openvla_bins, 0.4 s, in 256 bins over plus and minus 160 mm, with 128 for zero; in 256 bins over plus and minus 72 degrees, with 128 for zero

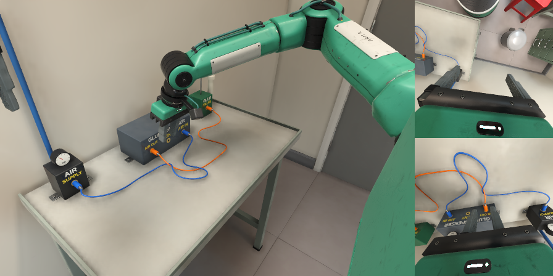R -114 -10 747, -22 72 66, -61 43 -67, 30. L -292 -22 295, -2 83 55, -56 45 -70, 110. Base. Camera 544, 3 -83 -56

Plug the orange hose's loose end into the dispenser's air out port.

done
